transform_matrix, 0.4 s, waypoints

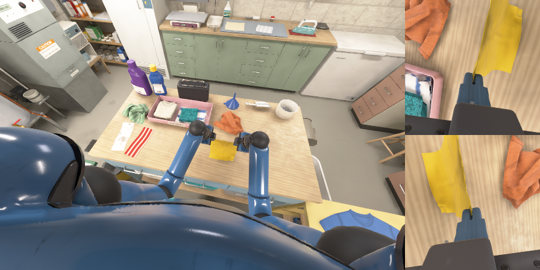R 491 -96 177, 37 24 -90, 93 -2 38, 2. L 497 47 174, 37 -25 -89, -92 1 -39, 2. Base. Camera 98 14 850, 52 11 -85, 21 -98 0
right matrix: -0.075 0.925 0.372 0.491 0.970 -0.020 0.243 -0.096 0.232 0.379 -0.896 0.177; gripper: 0.002
left matrix: -0.103 -0.923 0.371 0.497 -0.967 0.007 -0.253 0.047 0.231 -0.385 -0.893 0.174; gripper: 0.002
base: 0.000 0.000 0.000

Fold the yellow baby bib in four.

right matrix: -0.055 0.954 0.294 0.520 0.970 -0.019 0.242 -0.097 0.237 0.299 -0.924 0.156; gripper: 0.000
left matrix: -0.083 -0.952 0.293 0.525 -0.967 0.006 -0.254 0.047 0.241 -0.305 -0.922 0.153; gripper: 0.000
